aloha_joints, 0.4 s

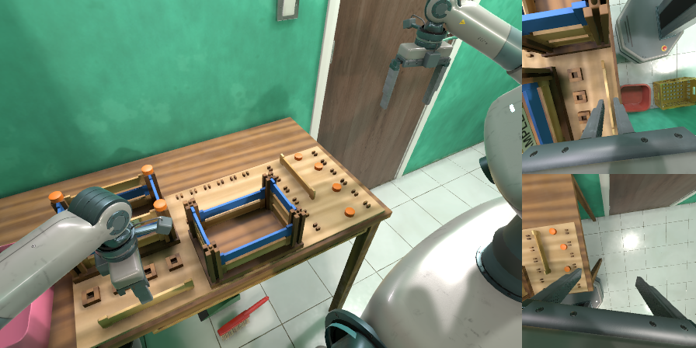R joints 106 72 -81 102 -79 112 -126, 506 -498 265, 0 0 -100, -37 -93 0, 128. L joints 100 68 -101 130 92 -86 -34, 449 347 85, -1 -1 -100, -100 9 0, 22. Torso joints 625. Camera 61 303 713, 62 -40 -68, -54 -84 1
[1.737, 1.195, -1.757, 2.266, 1.603, -1.504, -0.596, 0.17, 1.848, 1.257, -1.411, 1.780, -1.387, 1.963, -2.200, 1.00, 0.625]

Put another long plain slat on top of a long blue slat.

[1.729, 1.205, -1.761, 2.264, 1.588, -1.500, -0.607, 0.17, 1.848, 1.257, -1.411, 1.780, -1.388, 1.963, -2.200, 1.00, 0.625]
